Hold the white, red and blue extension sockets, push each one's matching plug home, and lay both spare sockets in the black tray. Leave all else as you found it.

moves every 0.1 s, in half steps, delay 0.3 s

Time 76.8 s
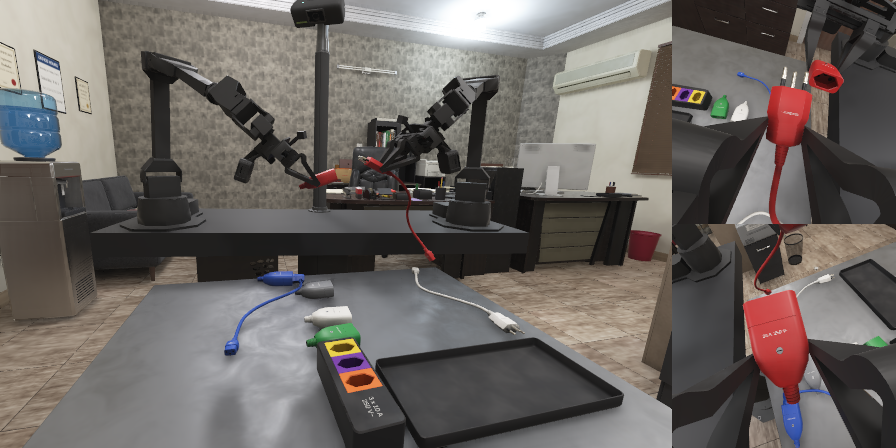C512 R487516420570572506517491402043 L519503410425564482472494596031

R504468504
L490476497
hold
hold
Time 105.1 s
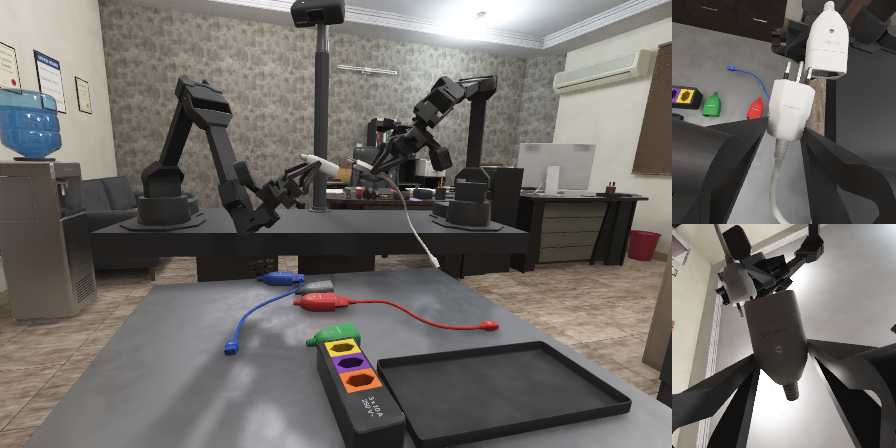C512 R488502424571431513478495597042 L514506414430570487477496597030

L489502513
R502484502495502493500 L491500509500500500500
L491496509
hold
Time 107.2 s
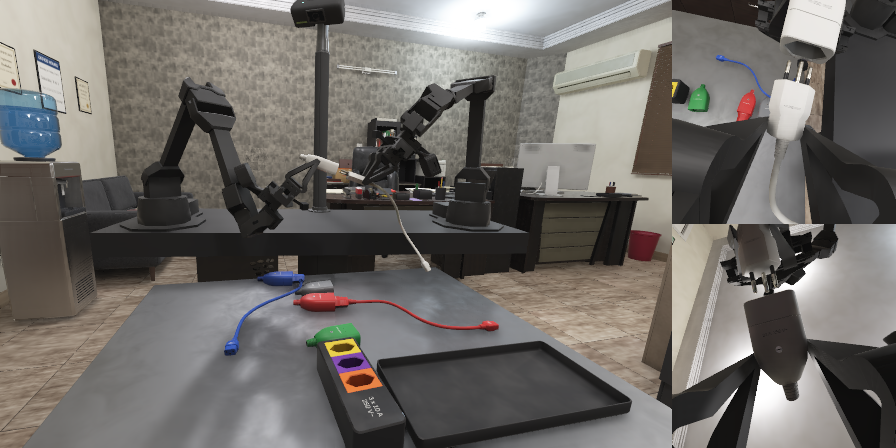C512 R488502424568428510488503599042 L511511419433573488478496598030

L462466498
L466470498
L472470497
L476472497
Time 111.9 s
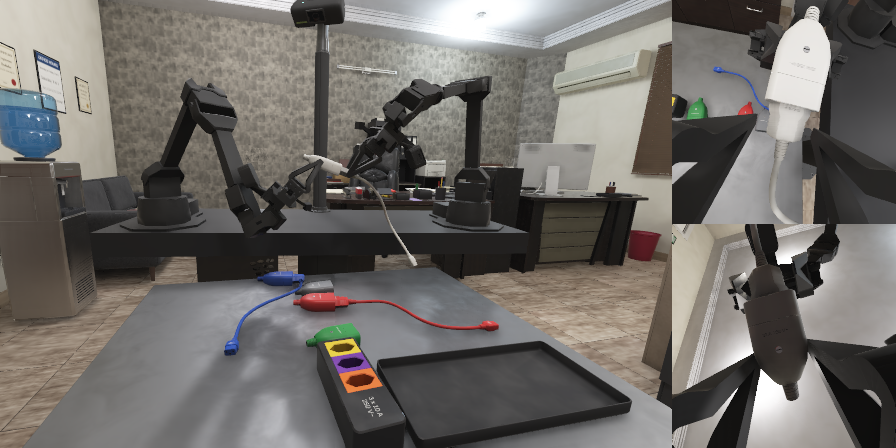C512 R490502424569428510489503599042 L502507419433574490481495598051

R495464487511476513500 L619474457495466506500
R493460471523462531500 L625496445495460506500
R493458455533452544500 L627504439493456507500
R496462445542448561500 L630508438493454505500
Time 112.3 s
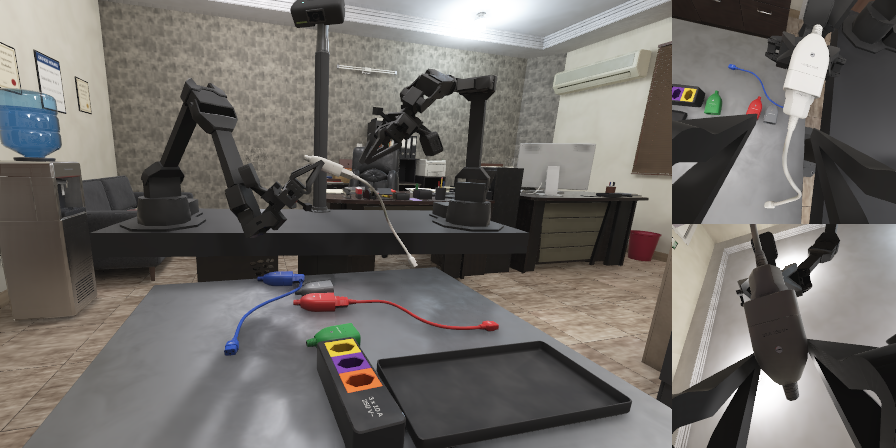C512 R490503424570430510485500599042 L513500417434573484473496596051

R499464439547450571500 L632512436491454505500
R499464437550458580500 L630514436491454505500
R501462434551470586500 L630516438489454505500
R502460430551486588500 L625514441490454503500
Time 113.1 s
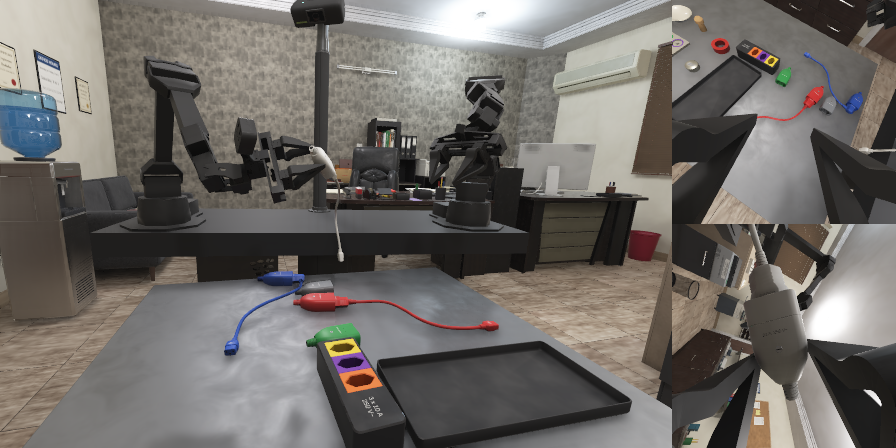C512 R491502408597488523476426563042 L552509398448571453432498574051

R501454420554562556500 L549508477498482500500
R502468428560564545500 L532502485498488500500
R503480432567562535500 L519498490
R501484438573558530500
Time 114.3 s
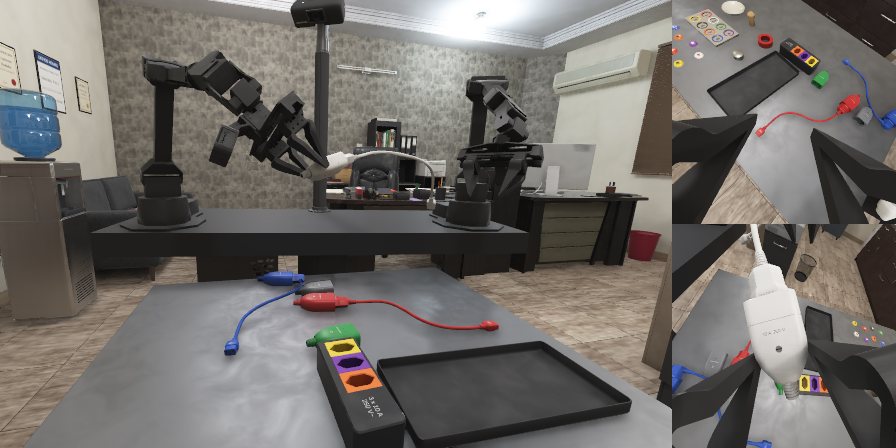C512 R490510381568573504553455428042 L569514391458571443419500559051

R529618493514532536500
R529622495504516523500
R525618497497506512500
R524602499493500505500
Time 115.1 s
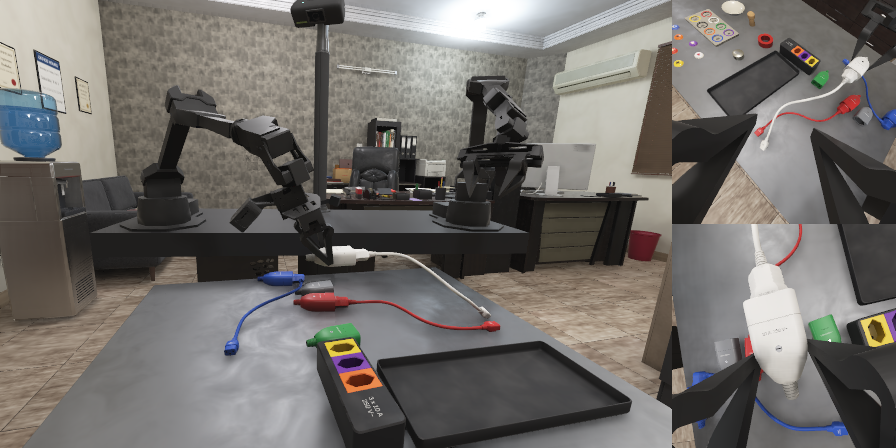C512 R493548378534594510531499405042 L569514391458571443419500559051

R514504500
R516488498494498495500
hold
hold
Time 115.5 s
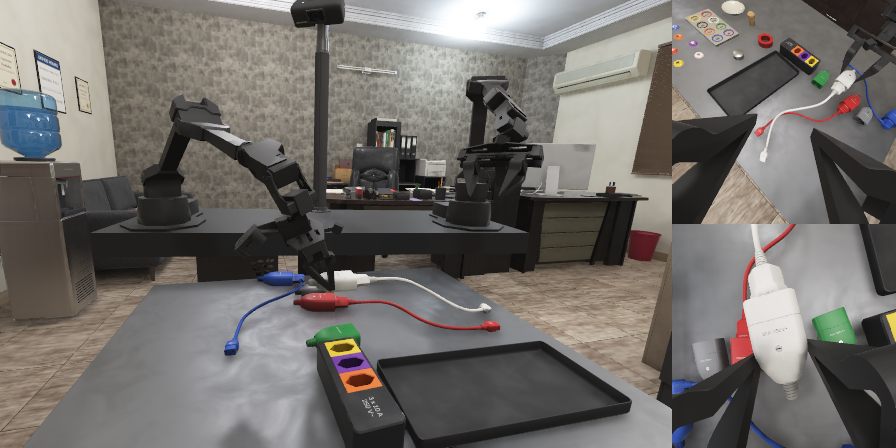C512 R493559379531594510532500405042 L569514391458571443419500559051

R515474496
hold
R513474495495500493500
R507472493493504491500
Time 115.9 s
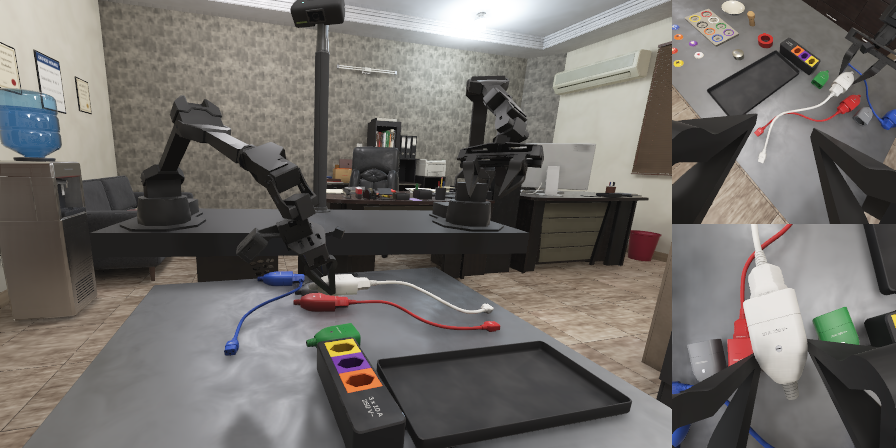C512 R494560379531594510532499405042 L569514391458571443419500559051

R501478492493510489500
R494504497493512491500
R492522497493512491500
R499526492
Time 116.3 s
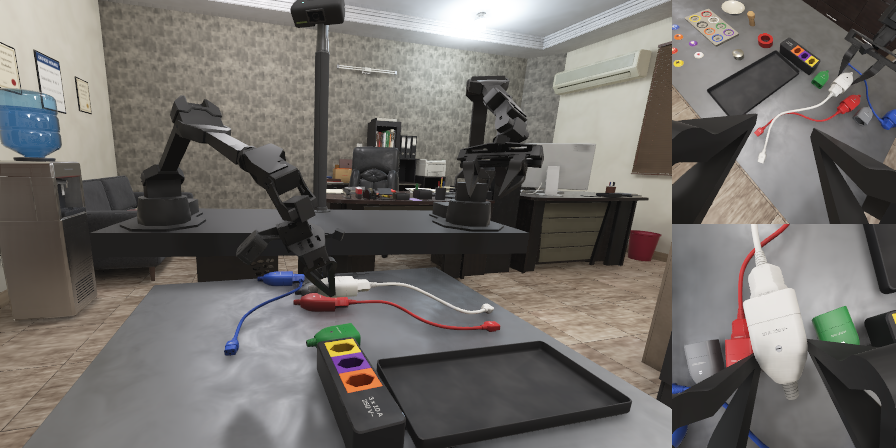C512 R494562379532594509531499405042 L569514391458571443419500559051

R505518489
R510510485495502491500
R509512487
R509504489
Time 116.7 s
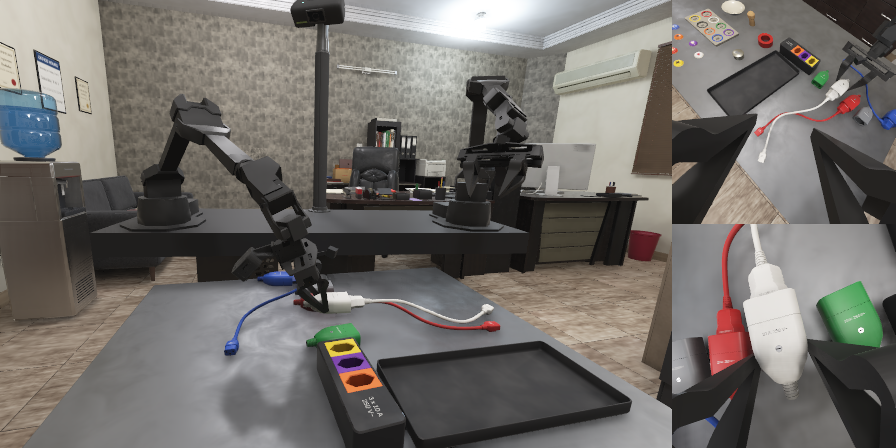C512 R492569380533594506526497404042 L569514391458571443419500559051

R507496489496500496514
hold
hold
hold
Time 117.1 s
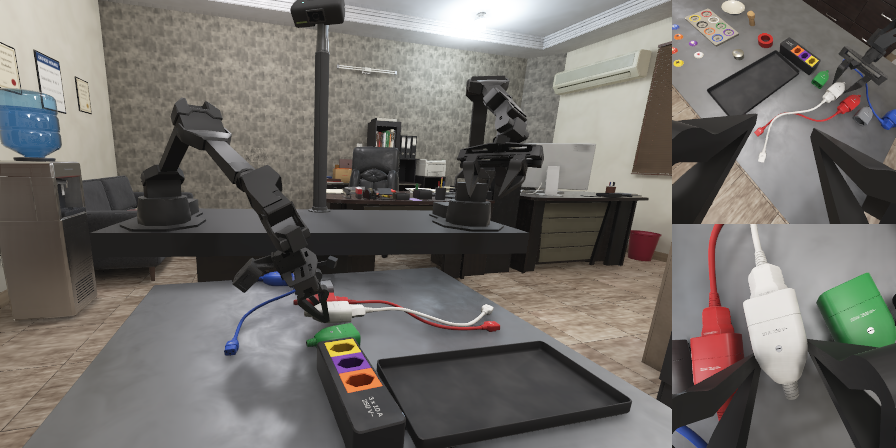C512 R492574380534594506526496404042 L569514391458571443419500559051

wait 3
R511444487495502493500 L484502500498504500500
R512406485493502491500 L463514504500510500500
R508368485494504483500 L435524507500518500500
R498336486495506475500 L410530510502524500500
R469338493499512470500 L394538515502528500500
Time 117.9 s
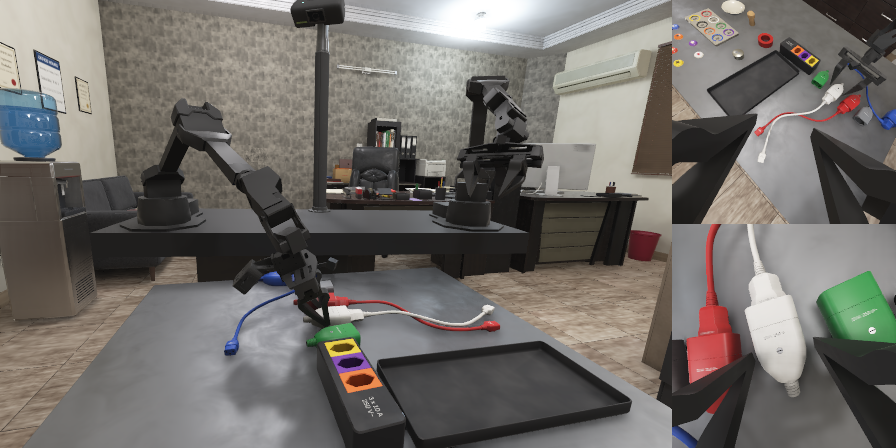C512 R492574380534594505526496404056 L569514391458571443419500559051

R432356501503518470500 L384544516502530500503
R400378509507524473500 L379550517502530500500
R379396519509528475500 L377554519502530500500
R371410524509530477500 L379558519500528498500
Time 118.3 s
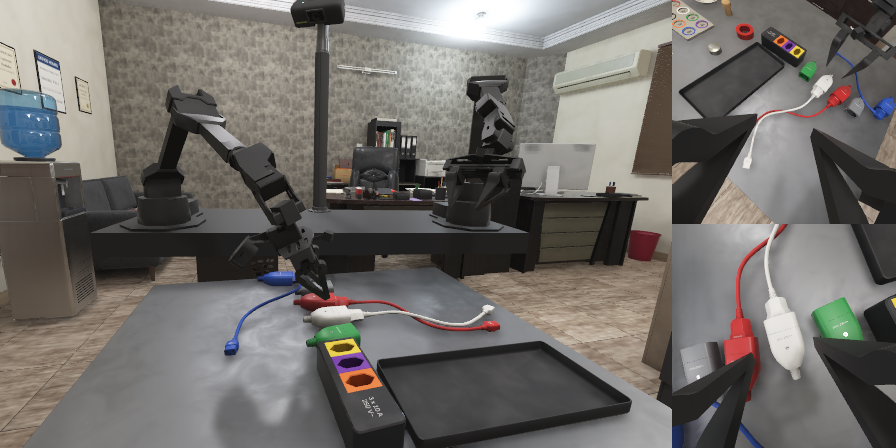C512 R491559380541591505524495403056 L558521393453573450426498567051

R366420528506534479500 L381558517500528498500
R366424530502536478500 L381558517498528498500
R366426530500538478500 L379556519498526500500
R368426530496540477500 L377556521496526502500
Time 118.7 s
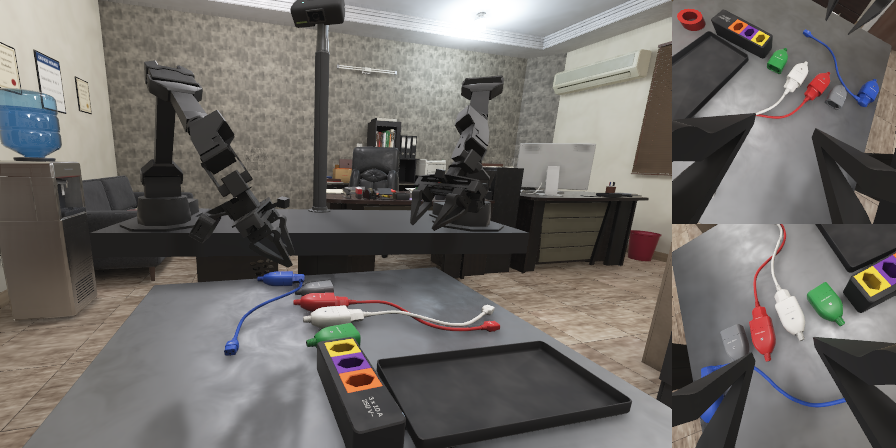C512 R474547384551586505512499401056 L540533398447575461438497578054

R372432530494542479500 L377556523494526501500
R385438526490540483500 L379554521494524501500
R403448522490536485500 L385550520494520501500
R430456515489528489500 L398538515492518503500
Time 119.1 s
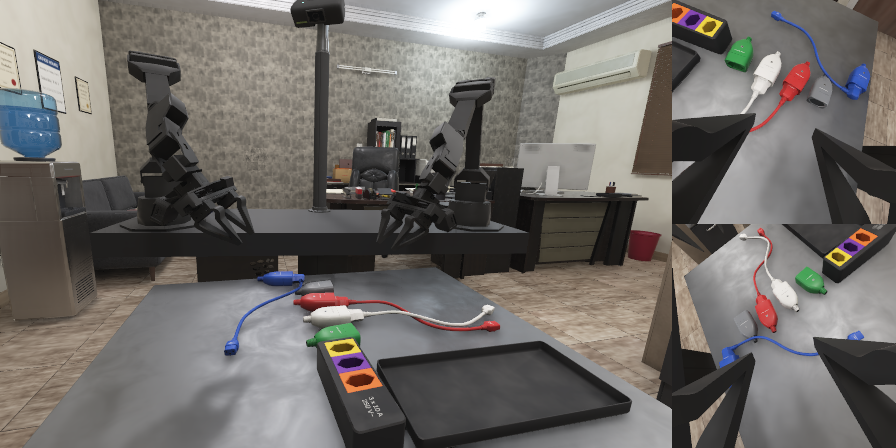C512 R452539389560580498493502400056 L523545402444577470450497587054

R451466509491520491500 L414526511492514503500
R471472505493514493500 L435514505494510503500
R482478502 L450504499494506503500
R490482499494506495500 L464496496
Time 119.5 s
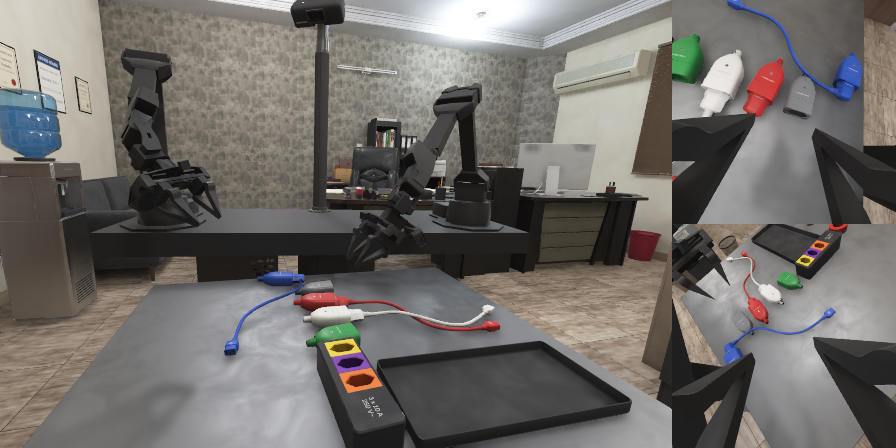C512 R436532393563576483474500404056 L507556406442578476461499592054

L473490493493504505500
L479484494
L481482492495502506500
hold
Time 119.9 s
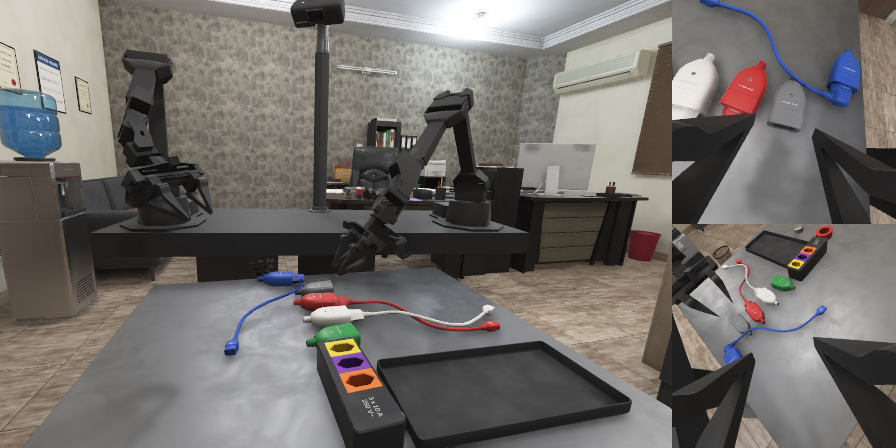C512 R432531394564574478468500405056 L500561408441578478465500594054

hold
L479486494498502502500
L473492493498502500500
L464502494500502496500
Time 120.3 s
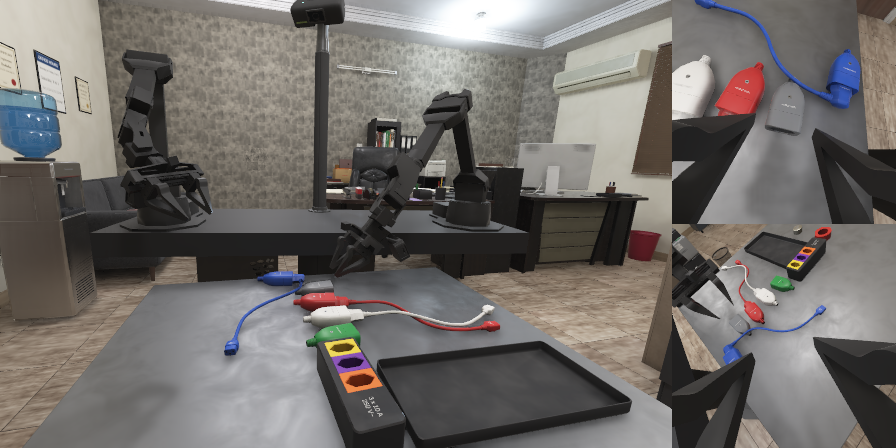C512 R432531394564574478468500405056 L499561408440577478466500594054

L460510496500502496500
L458518493498504496500
L461522492
L465520488494502501500
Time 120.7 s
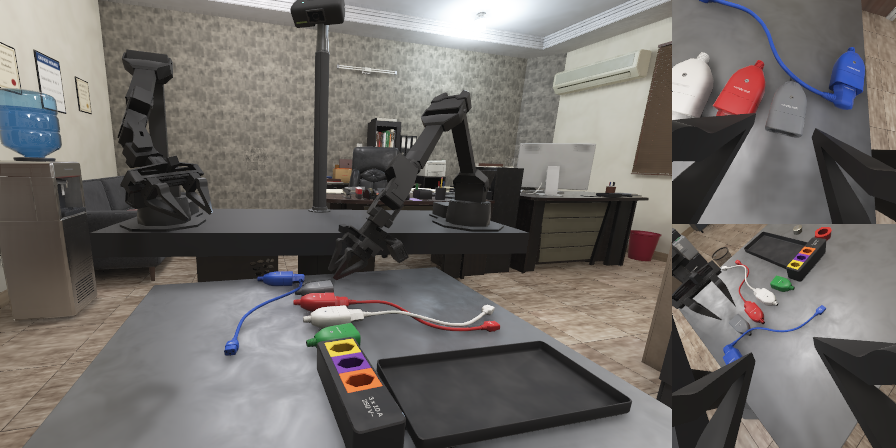C512 R432531394564574478468500405056 L498563408442579479465500594054

L471514489
L475504489
L477496491
hold
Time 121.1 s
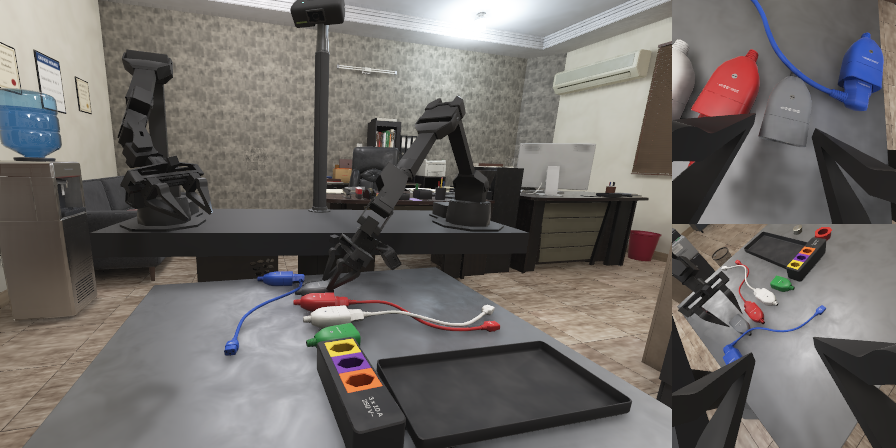C512 R432531394564574478468500405056 L494569407444581480467500594054

L481482492
hold
L483478492496502504460
L483478492496502504460
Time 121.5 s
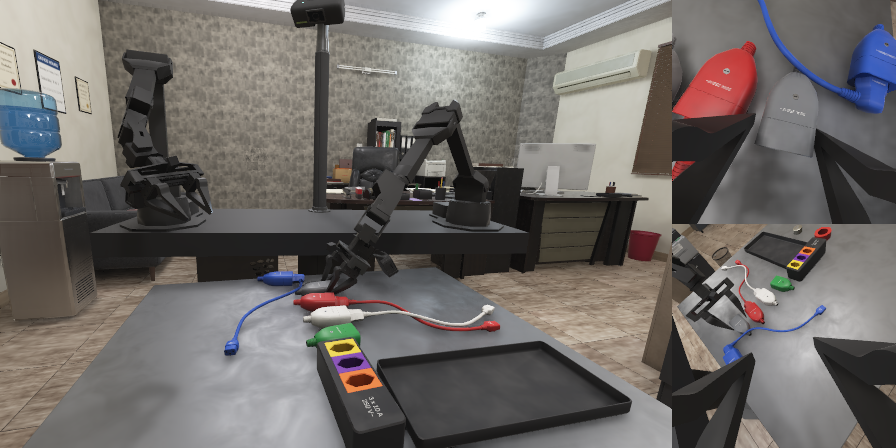C512 R432531394564574478468500405056 L493573407445581480466500594054

L483478494496502504460
L485478494497500506490
L485480494497500506490
L485480494497500506490
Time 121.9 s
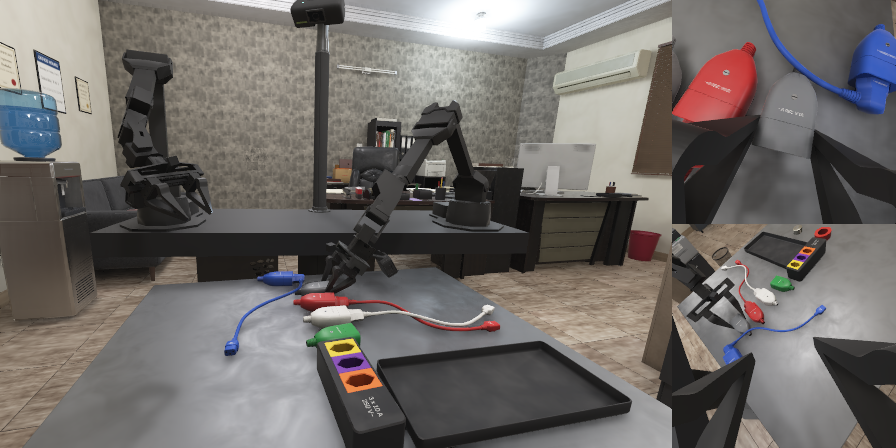C512 R432531394564574478468500405056 L492573407445581480466501594043

hold
hold
L487478493496502504500
hold
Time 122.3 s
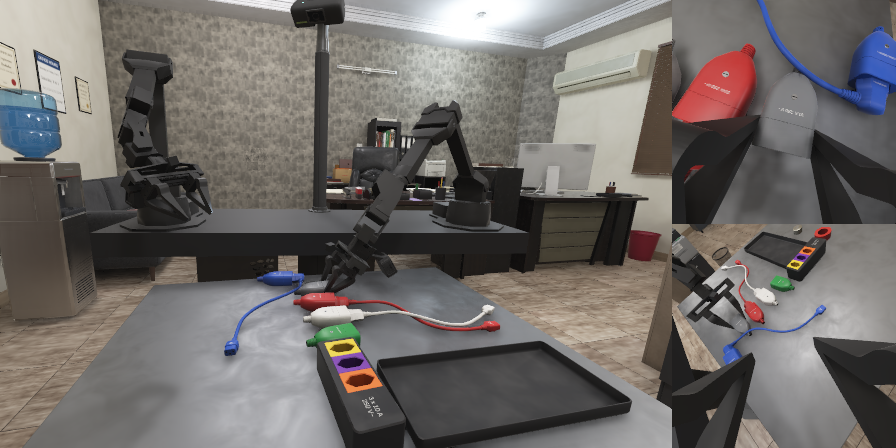C512 R432531394564574478468500405056 L492573407444581480466500594043

hold
hold
hold
L507466489496500504500
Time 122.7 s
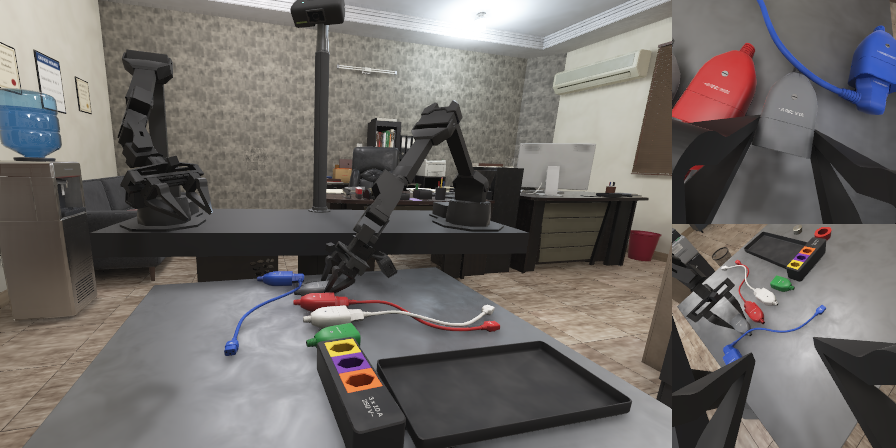C512 R432531394564574478468500405056 L492573407444581480466500594043

L528452487494498503500
L547436491493500505500
L556416488493502507500
L549388477495504513500
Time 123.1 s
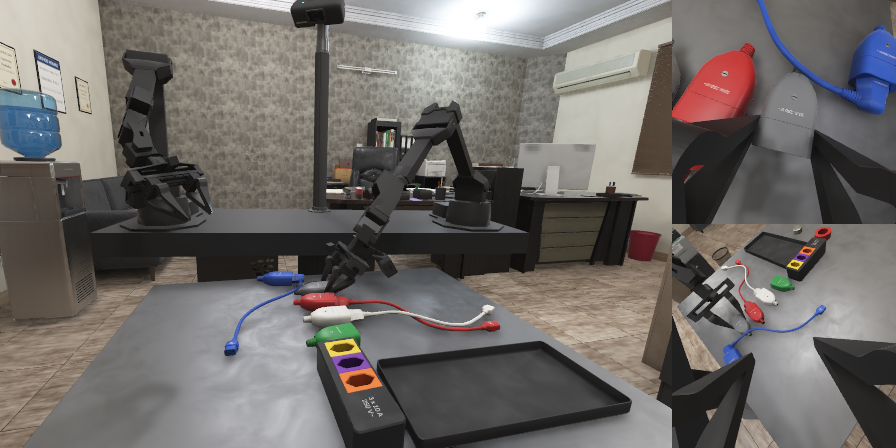C512 R432531394564574478468500405056 L492573407444581480467501594043

L542374462496506516500
L553392435498502514500
L572422409501496510500
L590446391501490508500
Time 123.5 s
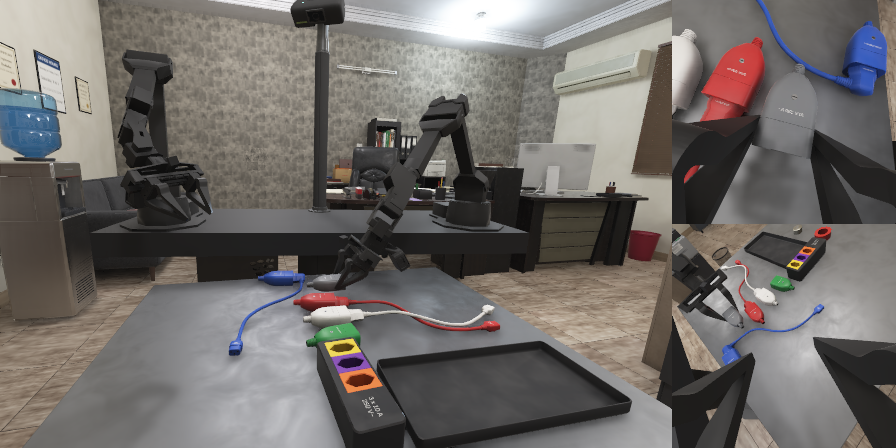C512 R432531394564574478468500405056 L500567408444581481469501595043

L594448377499488508500
L596450376497488508500
L595456382497490508500
L597464384497490508500
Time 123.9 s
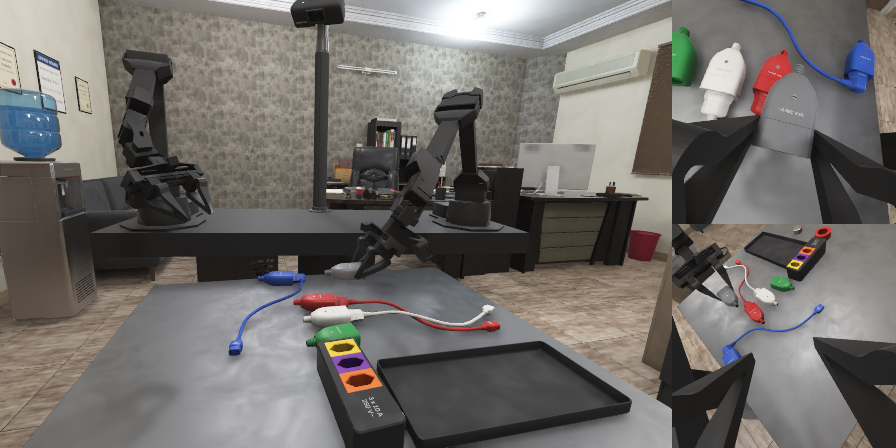C512 R432531394564574478468500405056 L511559399441579484469497595043

L599466384495490506500
L601470382493492505500
L602472380491492505500
L602472380489494505500
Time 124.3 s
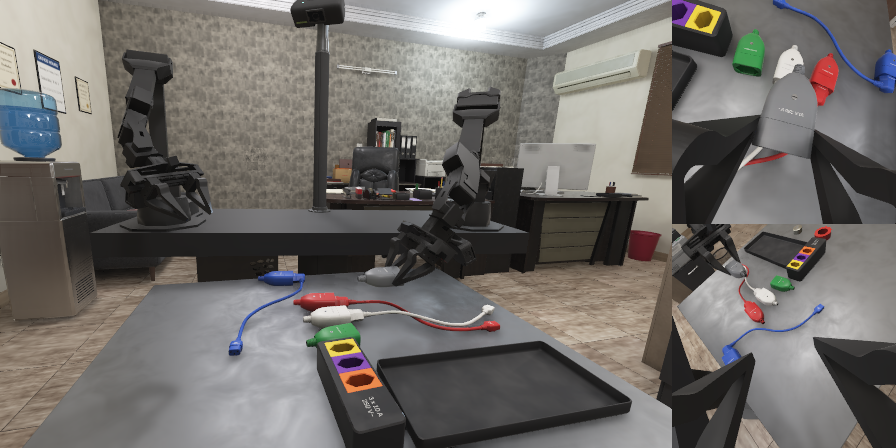C512 R432531394564574478468500405056 L527555382440578481463494593043

L602470378488494503500
L604468379486496502500
L606468381486496500500
L603474382484498500500
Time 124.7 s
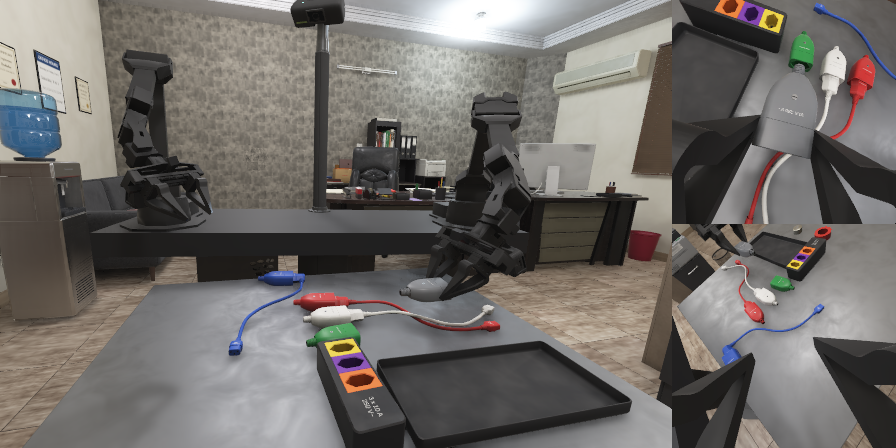C512 R432531394564574478468500405056 L543554366440577478459494591043

L596486392482498498500
L574504409482498498500
L550520433
L523522456488500501500
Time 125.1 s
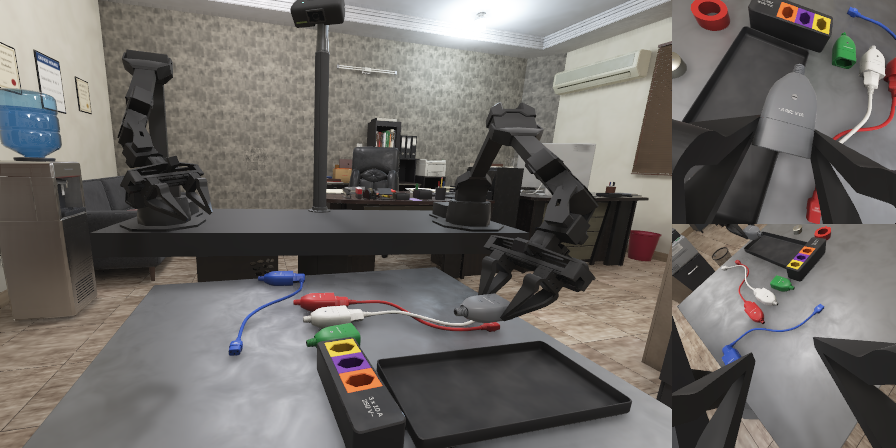C512 R432531394564574478468500405056 L559553350440576473458498591043

L507516471
L500502478
L500488480
hold
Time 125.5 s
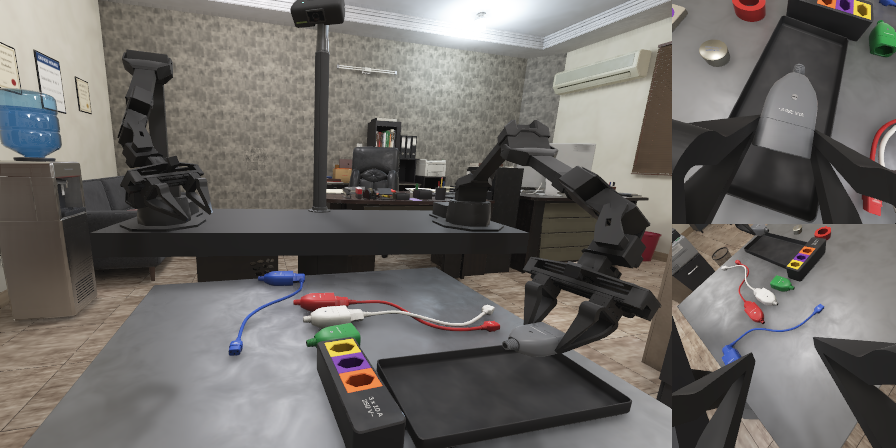C512 R432531394564574478468500405056 L569560340441575469457503590043

hold
hold
L502484482
L502496482
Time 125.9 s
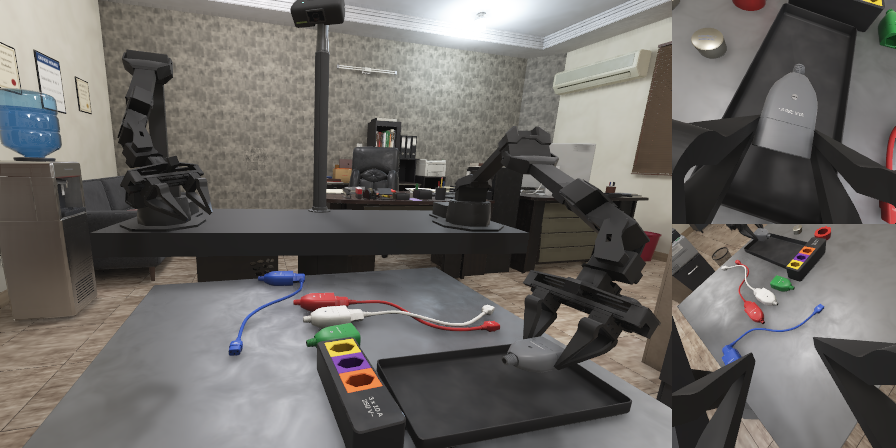C512 R432531394564574478468500405056 L569564339441575469457503590043

L504508482
L504510482
L504504482
L504496480
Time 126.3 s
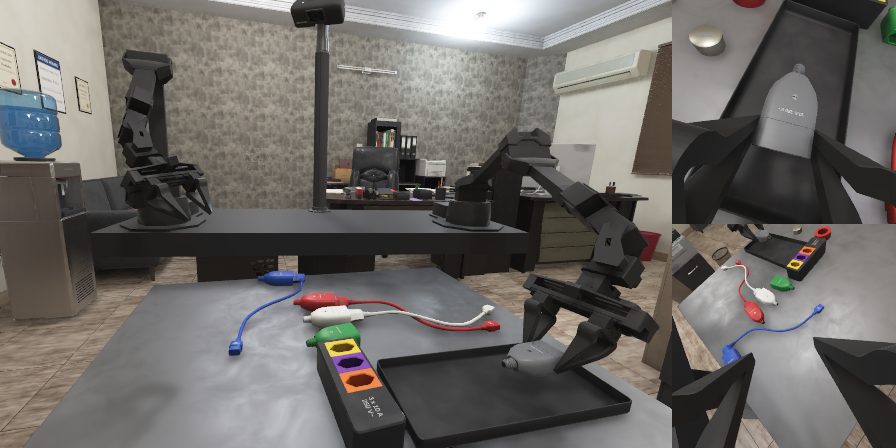C512 R432531394564574478468500405056 L569566339441575469457503590043

L504488480
L504482480492498501518
hold
L506476483
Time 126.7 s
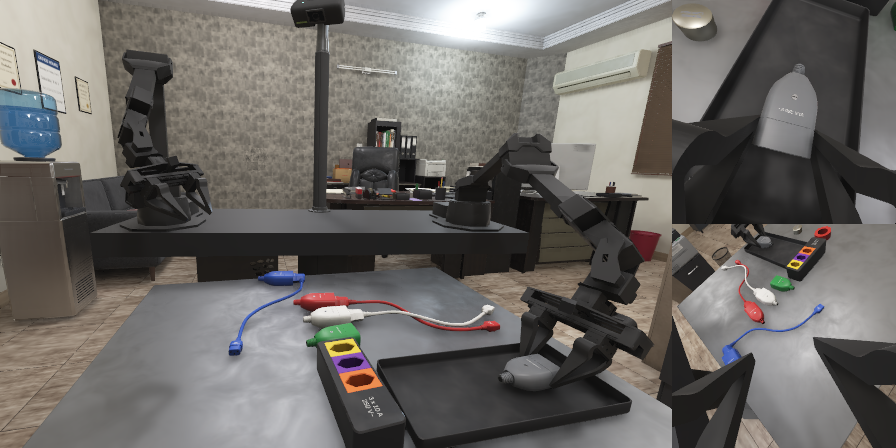C512 R432531394564574478468500405056 L569571339441575470457503590043

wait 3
L504444484
L502412486492498503500
L509380489492494503500
L511354491490488503500
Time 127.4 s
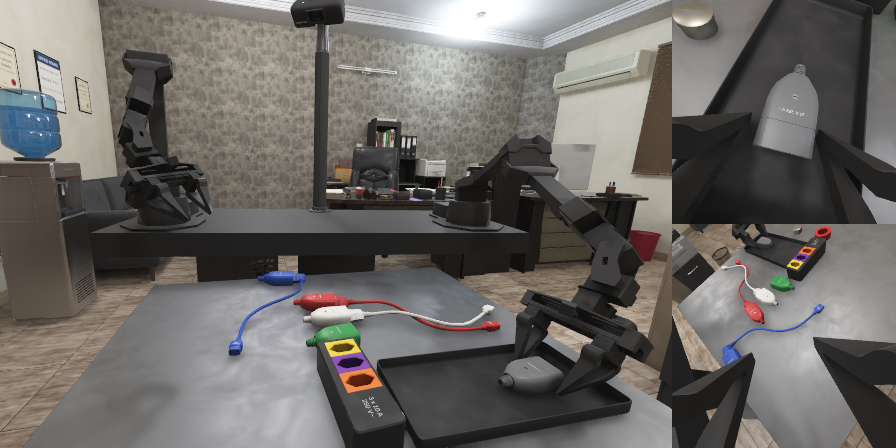C512 R432531394564574478468500405056 L569572339441575469457504590061

L492358503492484501500
L462378520496484502500
L420410532498490500500
L379436539500500500497
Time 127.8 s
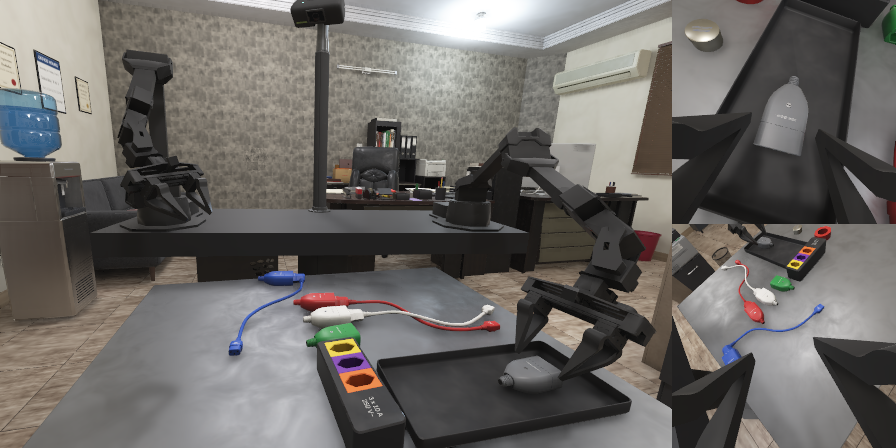C512 R432531394564574478468500405056 L569564339441574468455503589061

L355454543
L353464540498506502500
L361480539498506502500
L367492538500504502500
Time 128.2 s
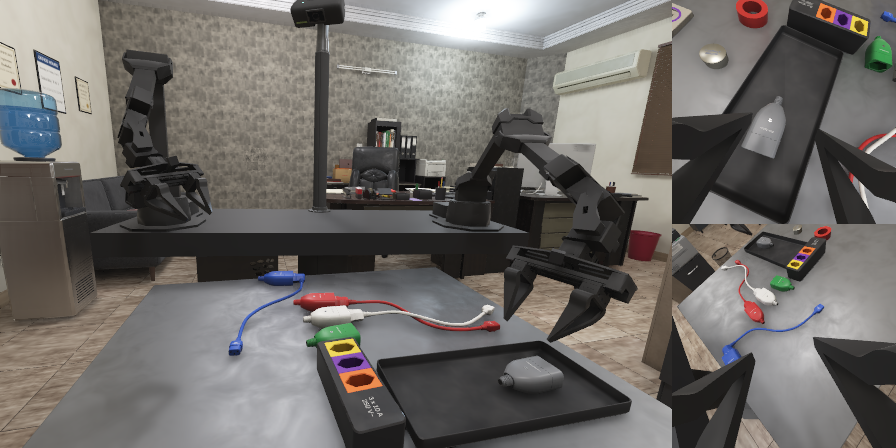C512 R432531394564574478468500405056 L563555344444576466448500586058

L365492536498504502500
L364490533496504504500
L366488534493506505500
L372478528491506507497
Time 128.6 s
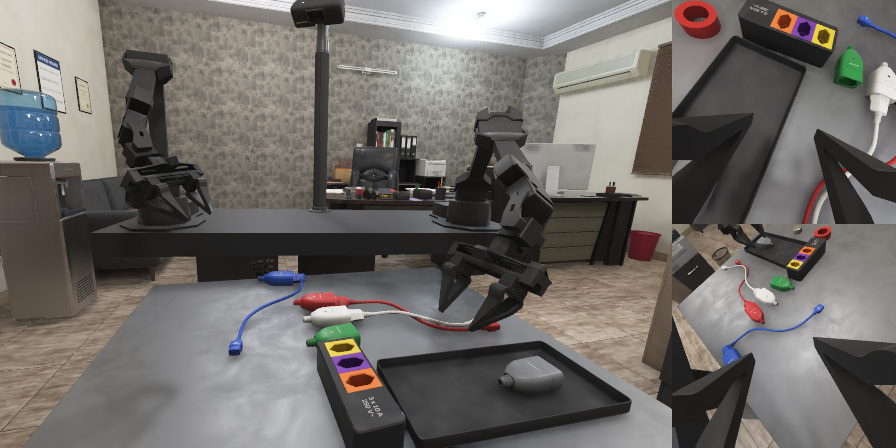C512 R432531394564574478468500405056 L541556351443576470451498587058

L391476522
L410476516491502505500
L432474511
L449472503491500505500
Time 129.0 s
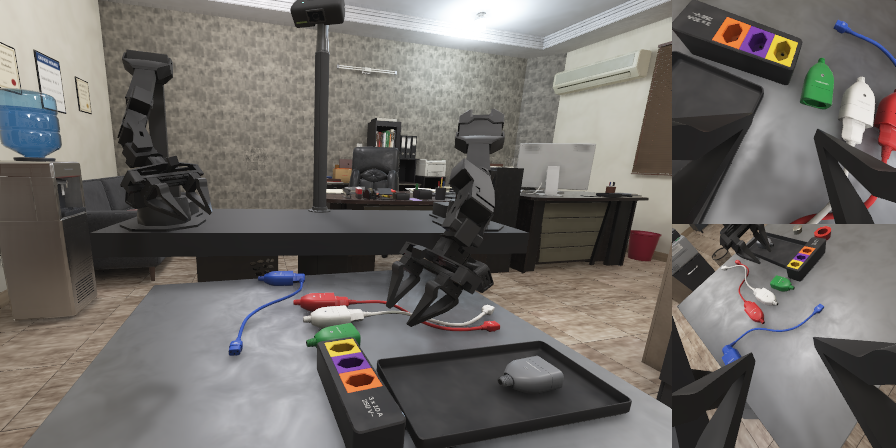C512 R431531394564574478468500405056 L521559358442576472454497589056

L466472498
L475472493
hold
hold
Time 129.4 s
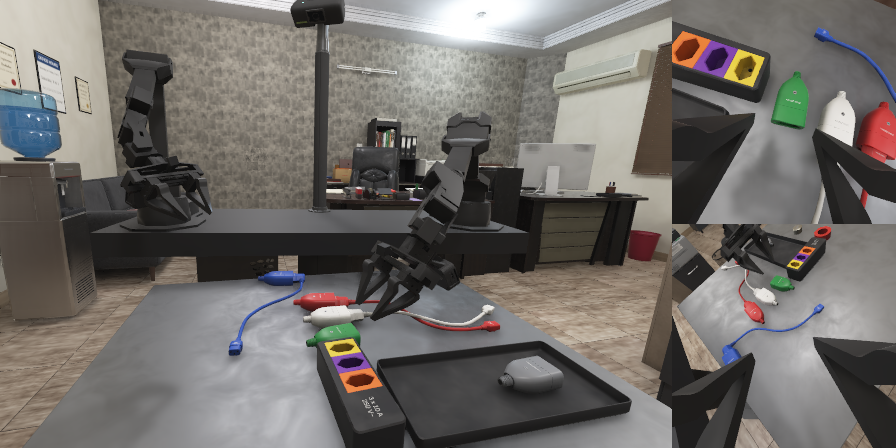C512 R431531394564574478468500405056 L510559362441575472455498589055

hold
hold
L481482488
L477496487
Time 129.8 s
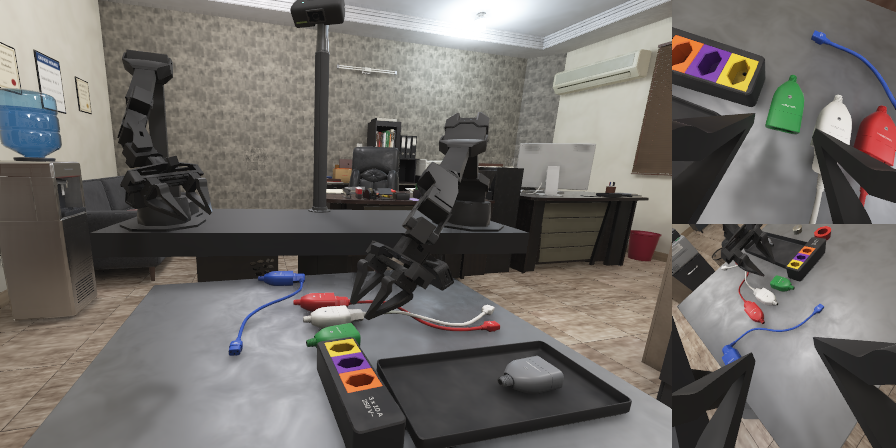C512 R431531394564574478468500405056 L508559363440575471454498589055

L471508487
L467514488
L467514486
L467512486
L471506485
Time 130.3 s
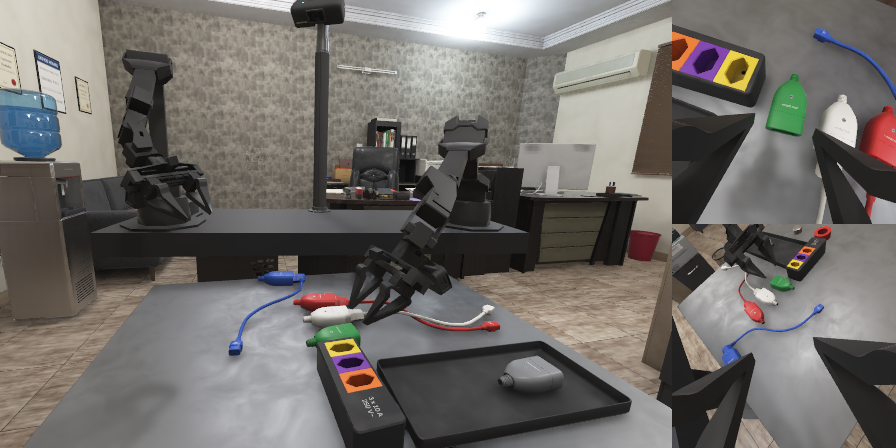C512 R431531394564574478468500405056 L507562362441575471454498589055

L475498485
L479488486
L481482486495500506460
L483476488495500506460
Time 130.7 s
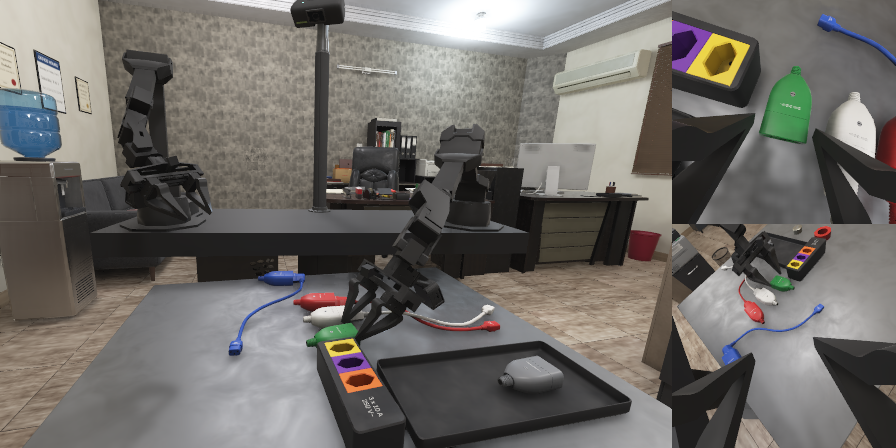C512 R431531394564574478468500405056 L505569362441575471454498589055

L483472488495500506460
L487472491496500504490
L487472491496500504490
L487472491496500504490
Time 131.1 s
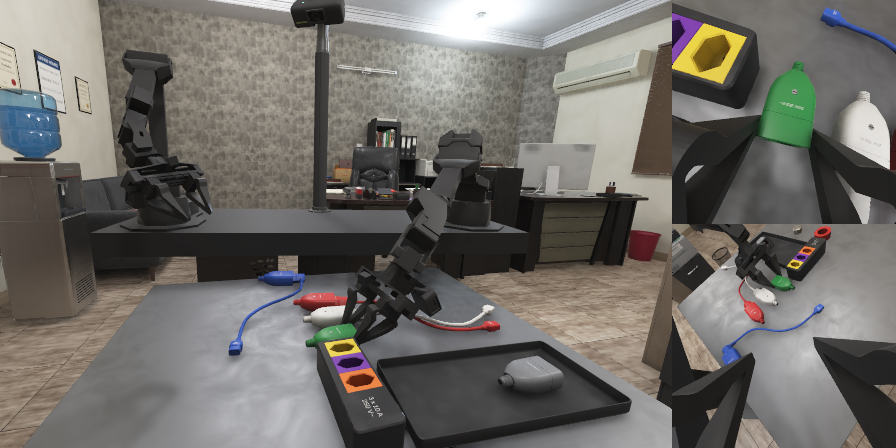C512 R431531394564574478468500405056 L503571361440575471454498589043

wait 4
L487438489493500505500
L491402489
L501368490493498505500
L518338486493496505500
L548342469493488507500
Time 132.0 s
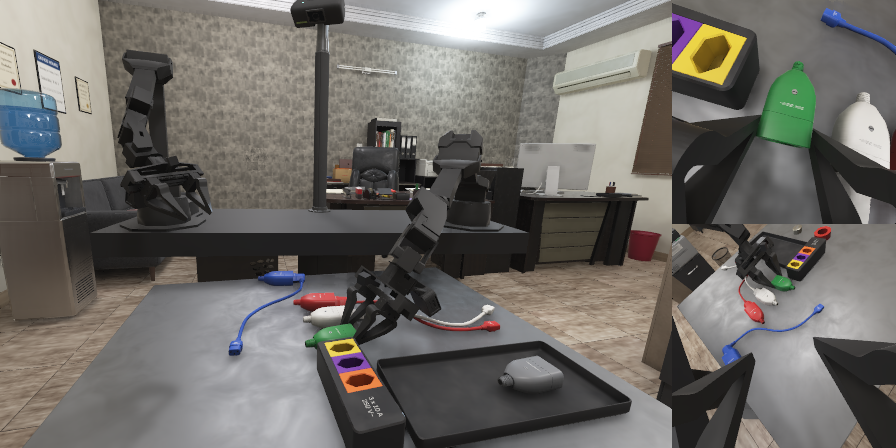C512 R431531394564574478468500405056 L503571361440575471454497589043

L580366446495482506500
L610408417495474506500
L624438397496472504500
L623448387493470505500
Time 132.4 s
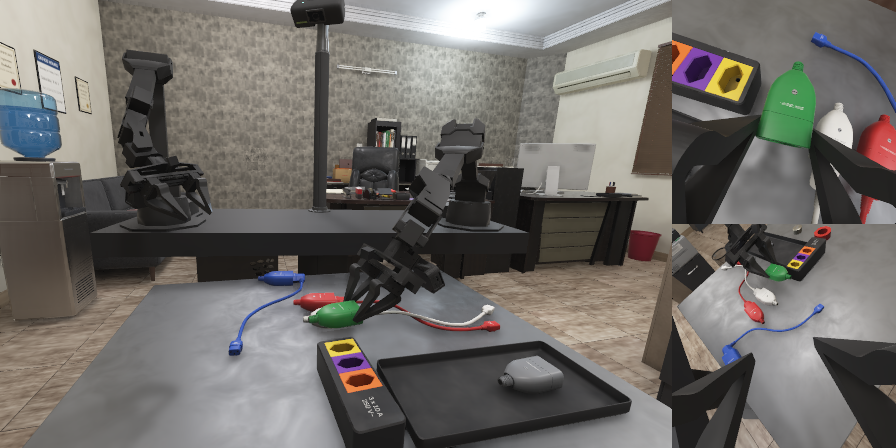C512 R431531394564574478468500405056 L505559362440575472454496589043

L615448384491472507500
L606466393491474505500
L597480402491476505500
L573498419489480505500
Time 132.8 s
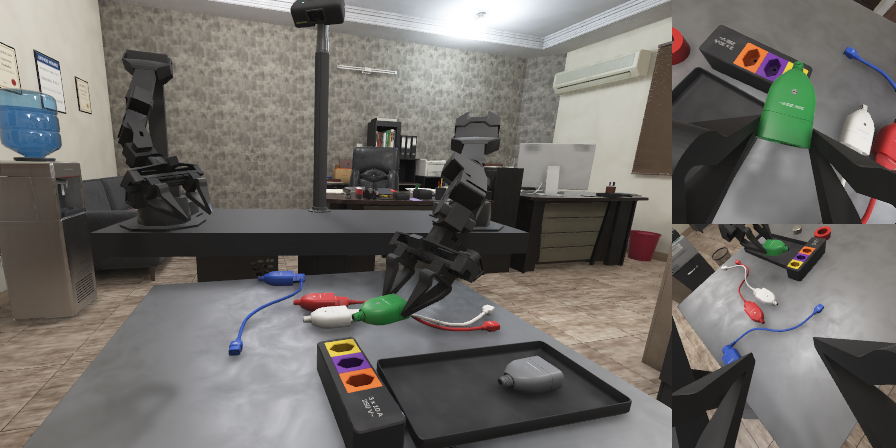C512 R431531394564574478468500405056 L522552350444575465442495581043

L547514439
L522516460492492503500
L505508474
L496492479
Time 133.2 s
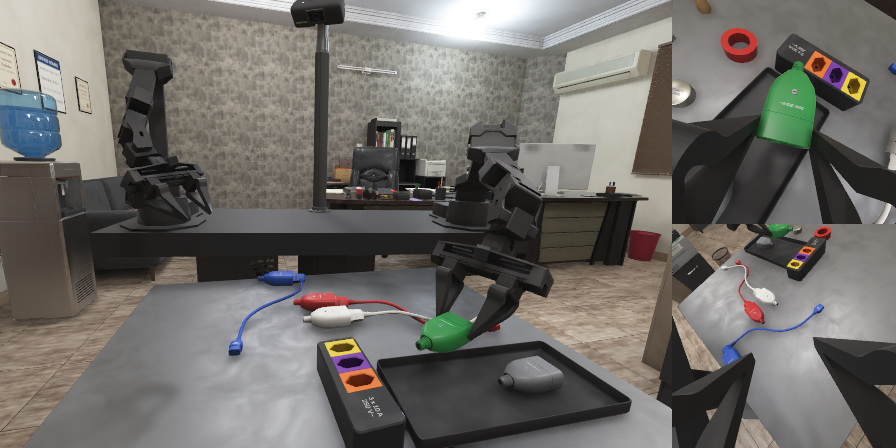C512 R431531394564574478468500405056 L539553337448574457432495573043

L496480481
hold
L496468483
hold
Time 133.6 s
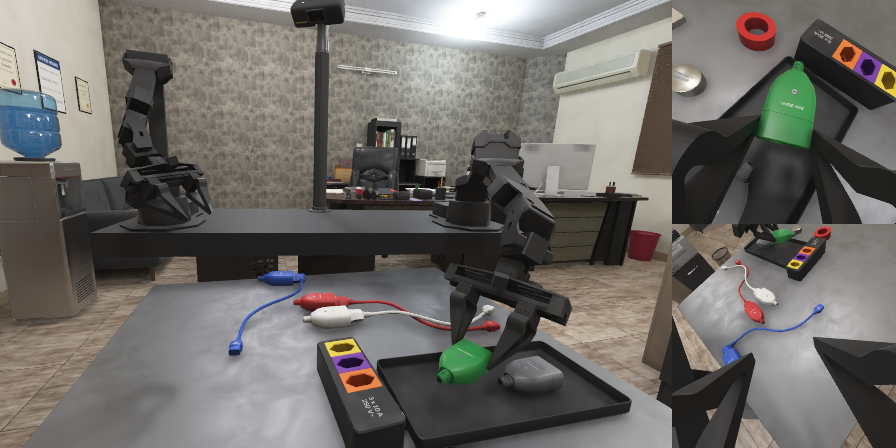C512 R431531394564574478468500405056 L542560334450574455430495571043

hold
L491484491494500501500
L488502497
L488516499496500500500
L486524502496502500500
